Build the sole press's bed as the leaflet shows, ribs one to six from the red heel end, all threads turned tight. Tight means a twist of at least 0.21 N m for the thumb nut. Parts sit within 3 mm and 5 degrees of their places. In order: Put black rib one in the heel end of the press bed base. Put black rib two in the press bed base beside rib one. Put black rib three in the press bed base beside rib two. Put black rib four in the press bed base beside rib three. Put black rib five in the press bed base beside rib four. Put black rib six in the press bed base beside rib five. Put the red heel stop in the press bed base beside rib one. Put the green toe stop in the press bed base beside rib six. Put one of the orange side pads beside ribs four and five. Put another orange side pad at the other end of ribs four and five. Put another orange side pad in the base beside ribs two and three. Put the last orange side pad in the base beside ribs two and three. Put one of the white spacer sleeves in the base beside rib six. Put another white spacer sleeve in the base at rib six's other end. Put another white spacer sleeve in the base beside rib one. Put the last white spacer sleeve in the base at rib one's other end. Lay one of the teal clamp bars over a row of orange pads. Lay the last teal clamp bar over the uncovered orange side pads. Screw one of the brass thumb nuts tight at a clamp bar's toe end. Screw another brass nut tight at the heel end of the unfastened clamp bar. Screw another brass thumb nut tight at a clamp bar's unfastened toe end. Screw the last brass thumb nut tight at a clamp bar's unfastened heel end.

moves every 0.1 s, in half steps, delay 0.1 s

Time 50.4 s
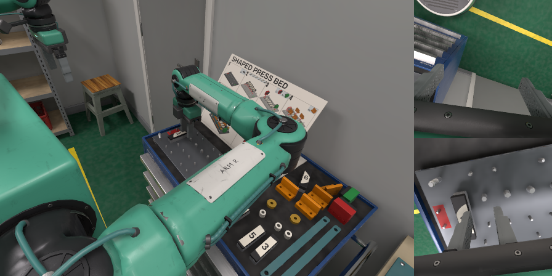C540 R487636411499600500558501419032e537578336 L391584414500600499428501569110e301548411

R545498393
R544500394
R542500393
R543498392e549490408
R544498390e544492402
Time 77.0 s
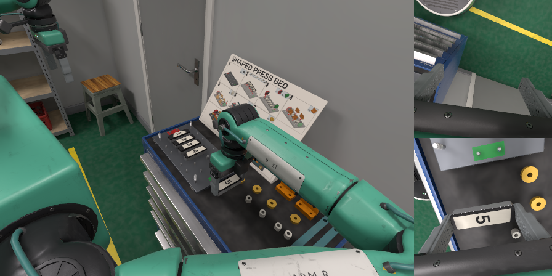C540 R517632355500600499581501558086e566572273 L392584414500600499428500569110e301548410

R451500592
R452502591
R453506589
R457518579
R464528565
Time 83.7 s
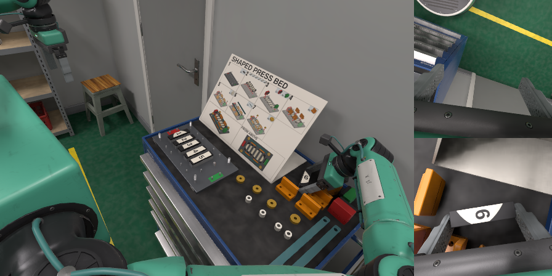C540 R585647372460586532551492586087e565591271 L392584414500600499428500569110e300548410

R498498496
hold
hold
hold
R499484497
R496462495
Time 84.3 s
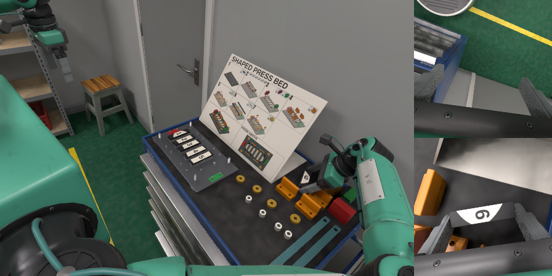C540 R585646372460586531551492586086e565591271 L391584414500600499428500569110e300548410

R483430489500502500500
R468414479500504500500
R443426462500508500500
R422452448501510503500
R406476450501512503500
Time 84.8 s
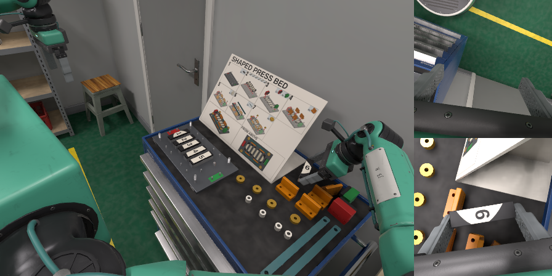C540 R578630367462586533554492584086e566584261 L392584414500600499428500569110e300548410

R396494462499514502500e493488435
R390500485499516502500
R388498510499518502500
R390498528499516502500
R394498540500516500500
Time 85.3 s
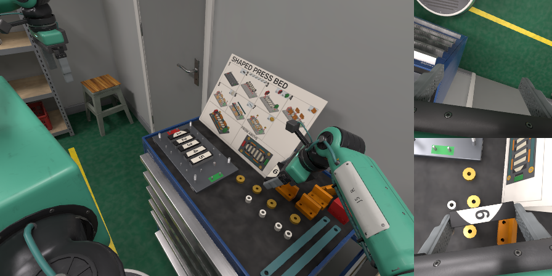C540 R549627360466586538566493575086e565582247 L392584414500600499428500569110e300548410

R395498546500516500500
R398500550500516500500
R398504550501516503500e504498577
R401512547501516503500e501496582
R416530540500514500500e498510575
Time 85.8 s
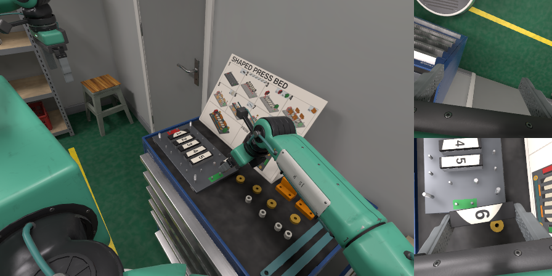C540 R520628373472586542576494564086e566582262 L392584414500600499428500569110e300548410

R431544531500512500500
R460542517
R486532503
R498516496
hold
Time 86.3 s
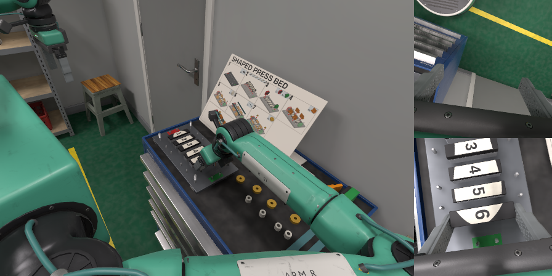C540 R505638381475586544581494558086e566586276 L391584414500600499428501569110e300548410

hold
R501498498
hold
hold
R499500497
R499504497
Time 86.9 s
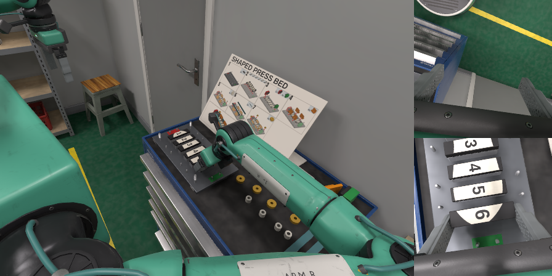C540 R505639381475586544581494558086e565587276 L391584414500600499428500569110e300548410

R498508499502500501500
R498508499
R499508497
R501510496
R499512497
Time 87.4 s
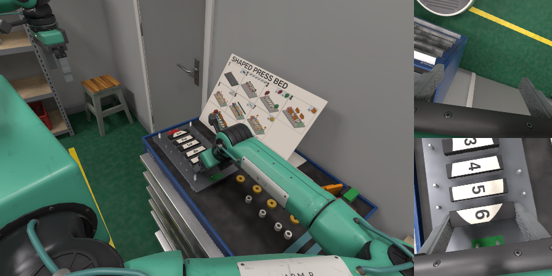C540 R505641381474586544581495558086e565588276 L391584414500600499428500569110e300548410

R498508499
R499504497
hold
R499502497501500498510
R499502497499500497503
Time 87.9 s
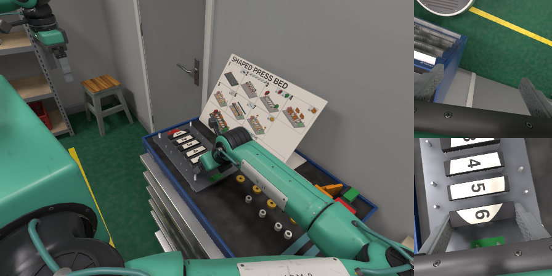C540 R505643381474586545582495558086e565589276 L391584414500600499428500569110e300548410

hold
R499498497500500500500
hold
hold
hold
hold
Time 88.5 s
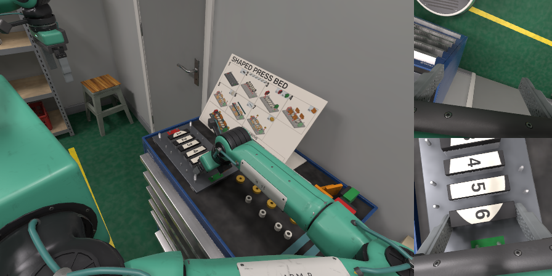C540 R505643381475586544581494558089e565589276 L391584414500600499428500569110e300548410

hold
R501484498
R502466497
R519448489498500499500
R542442480495500497500
R572454471490502493500e507462461
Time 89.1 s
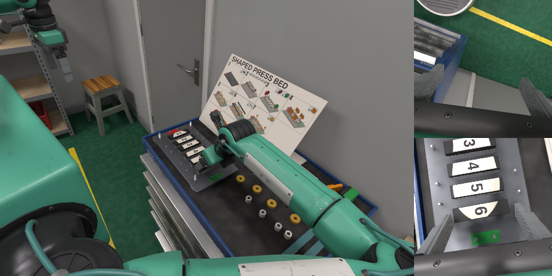C540 R508635379475587543581494558089e566586274 L391584414500600499428501569110e300548410

R593478461486502493500e505470453
R602492458486502493500e502480453
R601498456486502493492e501488455
R598498457486502493500e500486464
R600498458487502491494
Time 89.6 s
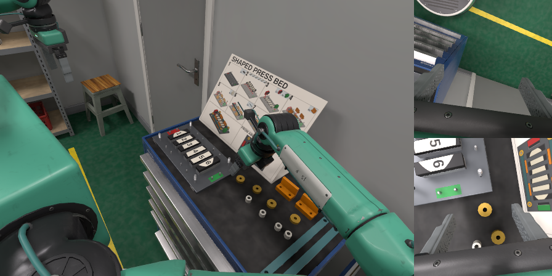C540 R534631369482593532582496557081e567579262 L392584414500600499428500569110e300548410

R600498458487502491500
R601498456486502493495
R600498458484502492500
R600500458484502492494
R600500458486502493500
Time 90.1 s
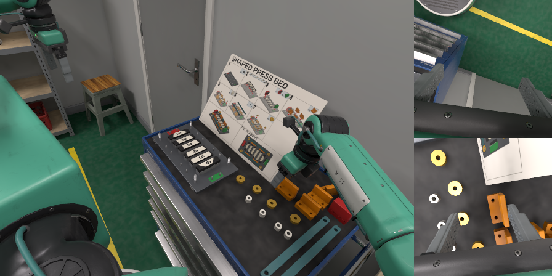C540 R566631357490598518583498556065e566576254 L392584414500600499428500569110e300548410

R600500458486502493495e500490500
R600498458485502490500e500484507
R597498459487502491495
R590502461486502493500
R580506466487502494489
